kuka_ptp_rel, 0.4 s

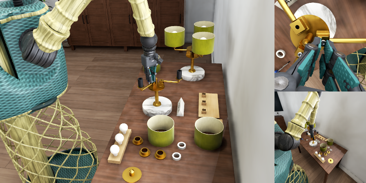R joints 141 19 7 124 -50 -25 127, 598 -257 222, 0 0 -100, -100 -6 0, 9. Torso joints 688. Base. Camera 0 -1370 937, 35 77 -53, 89 -46 -7

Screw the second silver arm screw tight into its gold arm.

PTP_REL {A1 -0.02, A2 -0.45, A3 -0.03, A4 0.01, A5 -0.06, A6 -0.01, A7 0.13}
GRIP(24.5)
